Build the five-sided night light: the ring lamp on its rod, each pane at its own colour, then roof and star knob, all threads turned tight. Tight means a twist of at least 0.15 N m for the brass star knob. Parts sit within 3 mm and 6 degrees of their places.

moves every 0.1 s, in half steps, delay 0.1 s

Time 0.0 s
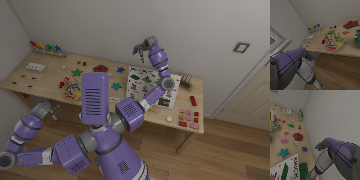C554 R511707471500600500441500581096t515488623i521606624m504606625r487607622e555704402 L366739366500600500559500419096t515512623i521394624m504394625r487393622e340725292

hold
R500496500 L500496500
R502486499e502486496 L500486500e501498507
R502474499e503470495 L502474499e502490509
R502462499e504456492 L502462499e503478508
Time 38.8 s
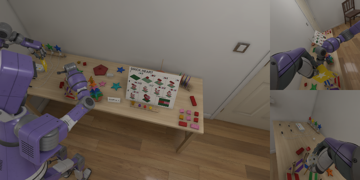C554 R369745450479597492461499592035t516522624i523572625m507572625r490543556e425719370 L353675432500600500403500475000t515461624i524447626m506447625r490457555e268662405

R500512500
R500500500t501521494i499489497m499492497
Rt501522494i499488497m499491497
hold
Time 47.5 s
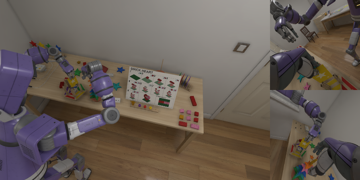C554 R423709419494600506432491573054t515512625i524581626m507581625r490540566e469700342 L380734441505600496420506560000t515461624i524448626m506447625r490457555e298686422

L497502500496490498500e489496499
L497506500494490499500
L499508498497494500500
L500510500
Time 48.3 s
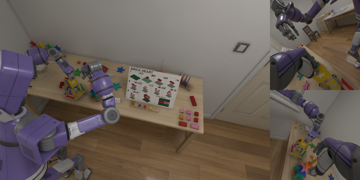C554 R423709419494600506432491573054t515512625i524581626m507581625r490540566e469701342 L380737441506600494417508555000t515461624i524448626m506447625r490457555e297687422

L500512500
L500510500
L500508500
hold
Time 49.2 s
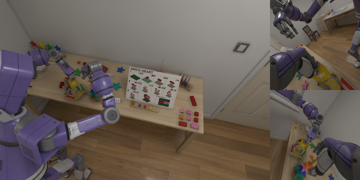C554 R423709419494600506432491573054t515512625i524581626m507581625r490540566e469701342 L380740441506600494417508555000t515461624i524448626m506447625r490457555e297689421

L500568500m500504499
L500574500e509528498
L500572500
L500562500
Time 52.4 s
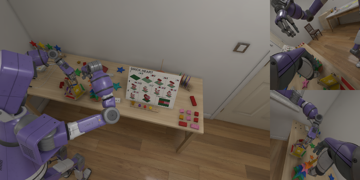C554 R423709419494600506432491573054t515512625i524581626m507581625r490540566e469701342 L379738442507600495413508548012t515467625i524440626m507440626r490460566e294687421

L490472516498462501500
L490476516500462500500
L488474514500460500500
L488472514500460500500
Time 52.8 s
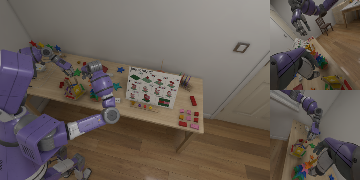C554 R423709419494600506432491573054t515512625i524581626m507581625r490540566e469701342 L377730445508600497402508520012t515467625i524440626m507440626r490460566e285682418

L490474513500462500500
L490474513500462500500e475472487
L488474514500462500500e477472487
L490472516500462500500
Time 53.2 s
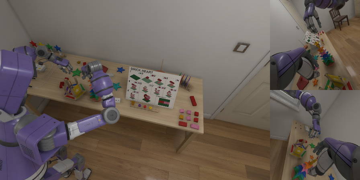C554 R423709419494600506432491573054t515512625i524581626m507581625r490540566e469701342 L375725448508600499400508495012t515467625i524440626m507440626r490460566e281678416

L491474515500462500500
L490474513500462500500
L488474514500460500500
L488474514500460500500
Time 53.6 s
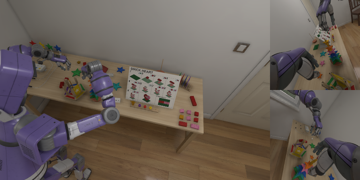C554 R423709419494600506432491573054t515512625i524581626m507581625r490540566e469700342 L373719451508600501406508468012t515467625i524440626m507440626r490460566e278674414

L491474515500462500500
L491474515500460500500
L491474515500462500500
L491474512500464500500
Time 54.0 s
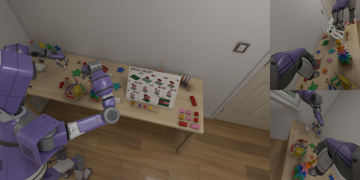C554 R423709419494600506432491573054t515512625i524581626m507581625r490540566e469700342 L370713455507600504421508439012t515467625i524440626m507440626r490460566e277670413

L493480511500472500500e504484499
L495484509501478502500e504482499
L497492505501486502500
hold
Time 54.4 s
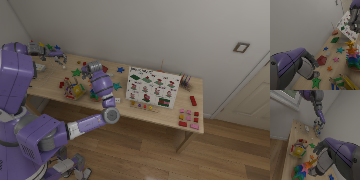C554 R423709419494600506432491573054t515512625i524581626m507581625r490540566e469701342 L369709457506600506434509425012t515467625i524440626m507440626r490460566e278667413

L499500498500498500500
hold
hold
hold
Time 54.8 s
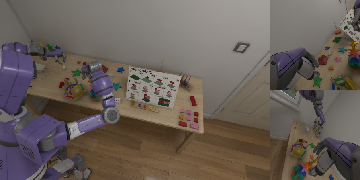C554 R423709419494600506432491573054t515512625i524581626m507581625r490540566e469701342 L368709457506600506435509424012t515467625i524440626m507440626r490460566e277667413

hold
B500499500
B501497500
R502500499 B502495501
B503493501
L501500502 B504491501
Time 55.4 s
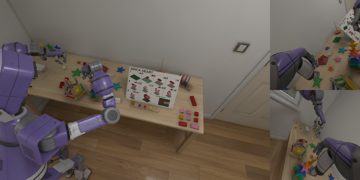C554 R424709419494600506432491573054t515512625i524581626m507581625r490540566e470701342 L369709457506600506436509424012t515467625i524440626m507440626r490460566e278667412

B505489502
B505487502
B506485502
B506483502
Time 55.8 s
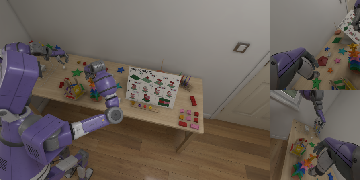C554 R428709419494600506432492573054t515512625i524581626m507581625r490540566e475701342 L373709457506600506436509424012t515467625i524440626m507440626r490460566e283667412

B507482503
B508480503
B509478503
B509477504
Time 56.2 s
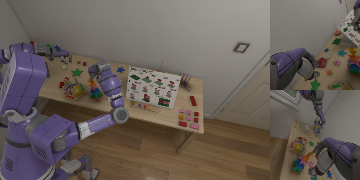C554 R436709419494600506431491572054t515512625i524581626m507581625r490540566e483701343 L380709456506600506436509423012t515467625i524440626m507440626r490460566e290667411

B510475504
B511473504
B511471504
B512470505
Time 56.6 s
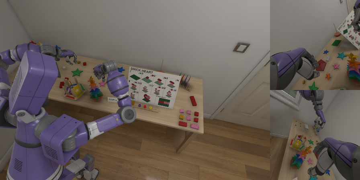C554 R447709419494600506430492571054t515512625i524581626m507581625r490540566e497701344 L391709456506600506437509423012t515467625i524440626m507440626r490460566e303667409

B512469505
B513467505
B514466505
B514465505
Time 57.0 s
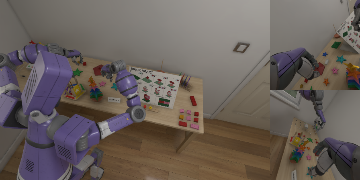C554 R458709420494600506430492570054t515512625i524581626m507581625r490540566e507701344 L402709455506600506438509422012t515467625i524440626m507440626r490460566e313667408

B514464505
B515463505
B515462506
B515461506
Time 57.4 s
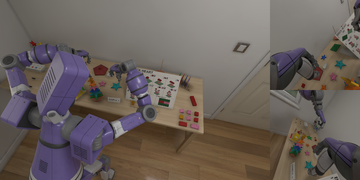C554 R475709420494600506428491569054t515512625i524581626m507581625r490540566e527701346 L418709455506600506440509421012t515467625i524440626m507440626r490460566e331667406

B516460506
B517459506
B517459506
B516459506
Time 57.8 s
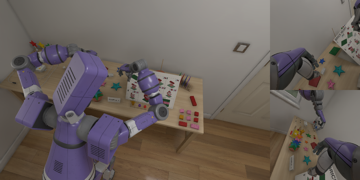C554 R491709422494600506427491568054t515512625i524581626m507581625r490540566e544701349 L433709455506600507441509420012t515467625i524440626m507440626r490460566e348667404

B516459506
B517458507
B517457507
B517457506
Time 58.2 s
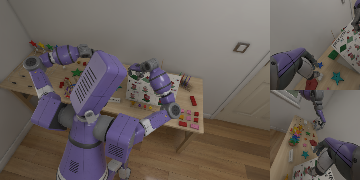C554 R505709423494600506426491567054t515512625i524581626m507581625r490540566e558701350 L447709456506600507442509419012t515467625i524440626m507440626r490460566e361667404

B517457506
B517458506
B517458506
B517458506
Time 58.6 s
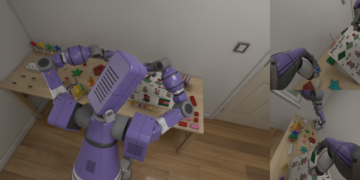C554 R524709425494600506425491565054t515512625i524581626m507581625r490540566e581701354 L466709456505600507444509418012t515467625i524440626m507440626r490460566e383667402

B516459506
B516460506
B516460506
B516460506
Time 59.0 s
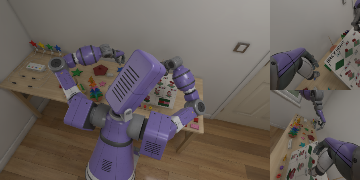C554 R539709427493600505424491564054t515512625i524581626m507581625r490540566e594701356 L480709457505600507445509417012t515467625i524440626m507440626r490460566e395667402

B516460506
B515461506
B515463506
B514464506
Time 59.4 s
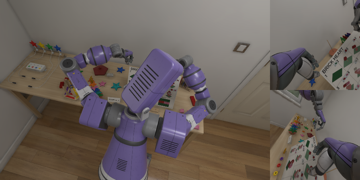C554 R555709429493600505423491563054t515512625i524581626m507581625r490540566e611701359 L495709458505600507447509416012t515467625i524440626m507440626r490460566e412667402

B514465505
B514466505
B513468505
B512469505
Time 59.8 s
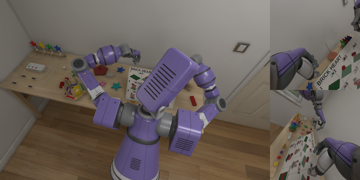C554 R569709431493600505422491561054t515512625i524581626m507581625r490540566e626701362 L509709460505600507448509415012t515467625i524440626m507440626r490460566e426667402

B512470504
B511471504
B511473504
B510475504
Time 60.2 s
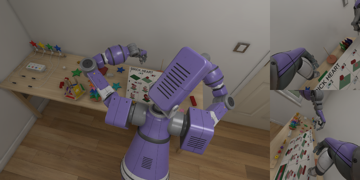C554 R581709433493600505421491560054t515512625i524581626m507581625r490540566e639701365 L521709461505600507449509414012t515467625i524440626m507440626r490460566e439667402

B510476503
B509478503
B508479503
B507481503
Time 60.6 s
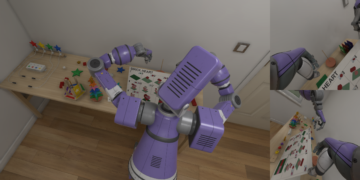C554 R592709435493600505420491560054t515512625i524581626m507581625r490540566e652701368 L531709462505600507450509414012t515467625i524440626m507440626r490460566e451667402

B506483503
B506486502
B505487502
B504489502
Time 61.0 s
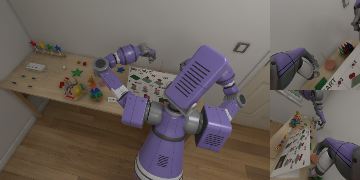C554 R597709436493600505420491559054t515512625i524581626m507581625r490540566e657701369 L536709463505600507451509413012t515467625i524440626m507440626r490460566e456667402

B504491502
B503493501
B502495500
B501497500
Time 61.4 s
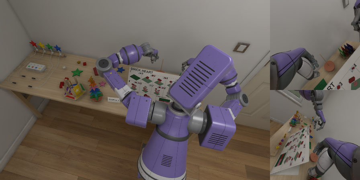C554 R601709437493600505419491559054t515512625i524581626m507581625r490540566e661701370 L540709463505600507451509413012t515467625i524440626m507440626r490460566e459667402

hold
B500499500
B501498500
hold
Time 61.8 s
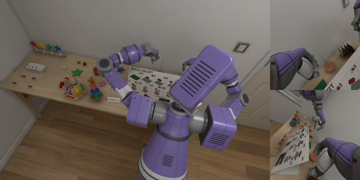C554 R602709437493600505419491559054t515512625i524581626m507581625r490540566e662701370 L541709463505600507451509413012t515467625i524440626m507440626r490460566e460667402

B501497501
B501496501
B502495501
B503494501
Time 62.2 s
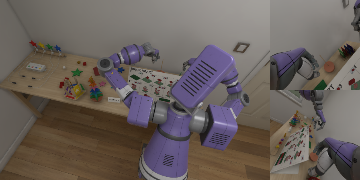C554 R603709437493600505419492558054t515512625i524581626m507581625r490540566e663701371 L542709464505600507451509413012t515467625i524440626m507440626r490460566e461667402

B503493501
B503493501
B503492501
B503492501
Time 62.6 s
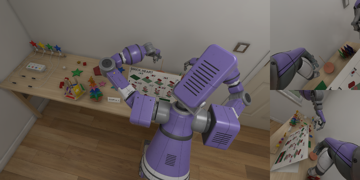C554 R606709438493600505419491558054t515512625i524581626m507581625r490540566e666701372 L545709464505600507452509413012t515467625i524440626m507440626r490460566e465667403

B503491501
B503491501
B504490502
B504490502
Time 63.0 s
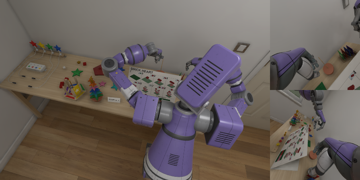C554 R609709438493600505419491558054t515512625i524581626m507581625r490540566e669701372 L548709464505600507452509413012t515467625i524440626m507440626r490460566e468667403

B504490502
B504490501
B504490501
B504490501
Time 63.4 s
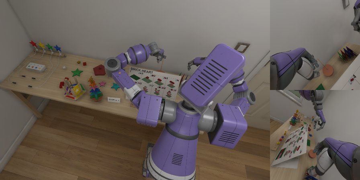C554 R613709439493600505419491558054t515512625i524581626m507581625r490540566e674701373 L552709465505600507452509412012t515467625i524440626m507440626r490460566e472667403

B504489502
B504490502
B504490502
B504491501
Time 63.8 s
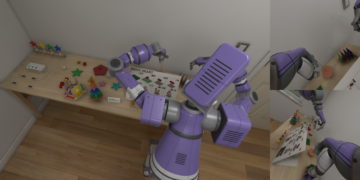C554 R617709440493600505418491557054t515512625i524581626m507581625r490540566e678701374 L556709466505600507453509412012t515467625i524440626m507440626r490460566e476667403

B504491501
B503491501
B503491501
B503493501
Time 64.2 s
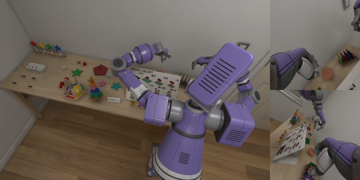C554 R621709441493600505418491557054t515512625i524581626m507581625r490540566e682701375 L559709466505600507453509412012t515467625i524440626m507440626r490460566e480667404

B503494501
B503494501
B502494501
B501495501
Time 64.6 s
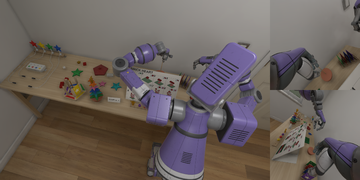C554 R623709442493600505418492557054t515512625i524581626m507581625r490540566e685701376 L562709467505600507453509412012t515467625i524440626m507440626r490460566e483667404

B501496501
hold
B501499500
hold
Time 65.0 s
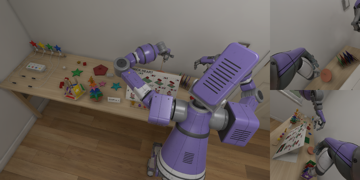C554 R625709442493600505418491556054t515512625i524581626m507581625r490540566e687701377 L563709467505600507454509412012t515467625i524440626m507440626r490460566e484667404

hold
hold
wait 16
B500500499
B502504490
